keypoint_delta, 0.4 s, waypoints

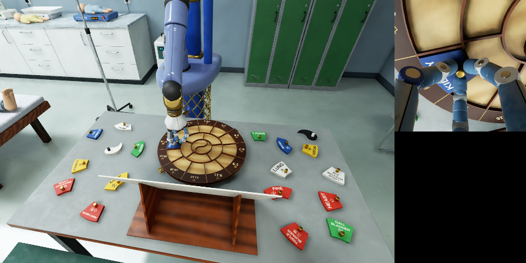R -107 620 663, -2 100 0, 38 1 -93, 11, tips 0 -13 147, 12 7 147, -13 7 147. Base. Camera 659, -2 65 76, 100 3 0

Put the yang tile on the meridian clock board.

R492481500493499517508499482t500490500i509505500m493504500
